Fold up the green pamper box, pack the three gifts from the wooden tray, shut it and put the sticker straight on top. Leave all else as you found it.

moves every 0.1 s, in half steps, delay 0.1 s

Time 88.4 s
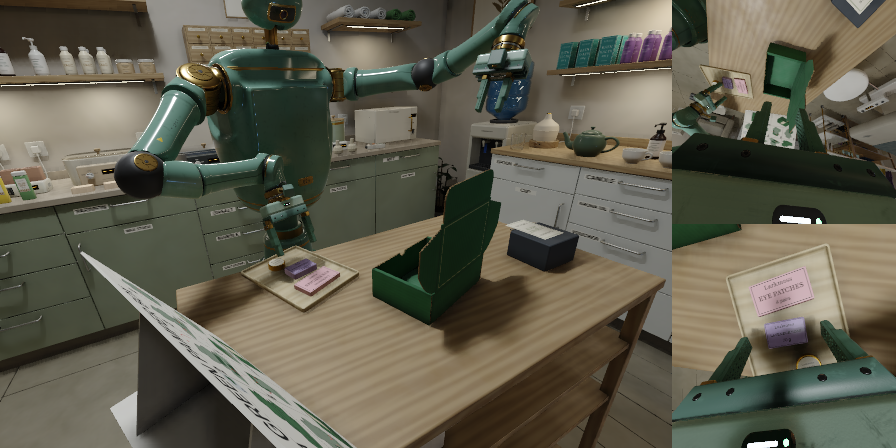C523 R474592435530590469428500430097e407531401 L593513449466588467569500427035e575489524

hold
hold
R499500502
hold
R499522502500502500500
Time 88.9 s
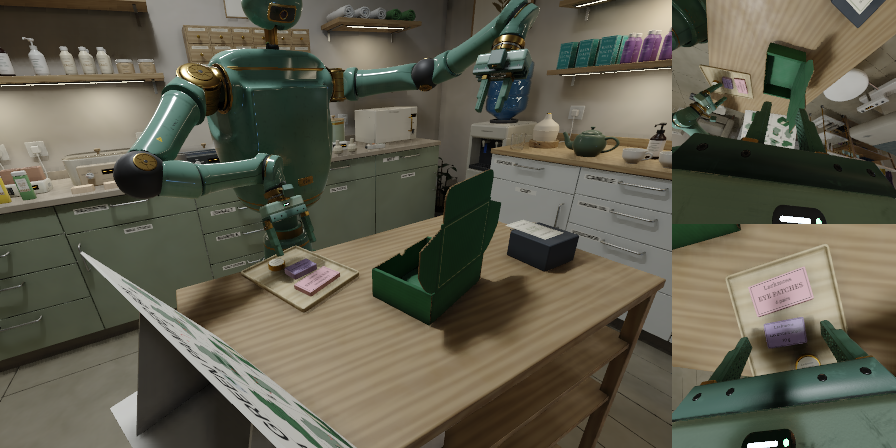C523 R474592435529590469428499430097e407531401 L593513449466588467569500427035e575489524

R502560501500506500500
R503578502500508500500
R500566503
R499542502
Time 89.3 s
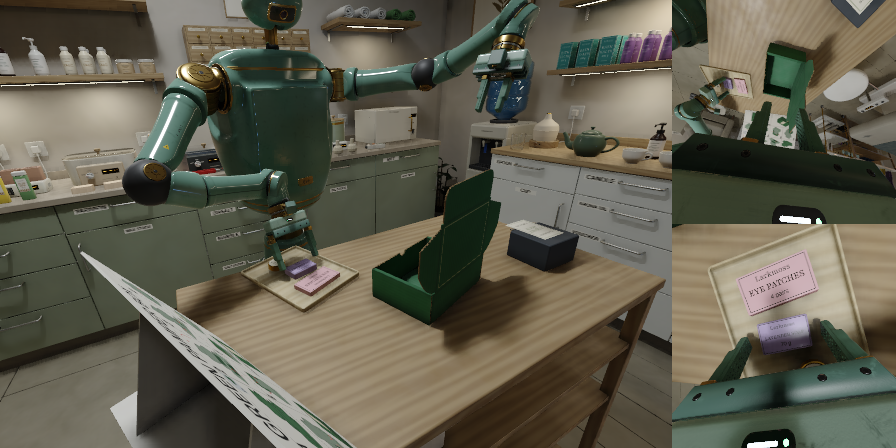C523 R474604435528591468425499433097e408536403 L593513449466588467569500427035e575489524

R499516502
hold
hold
R498500499500500500468
hold
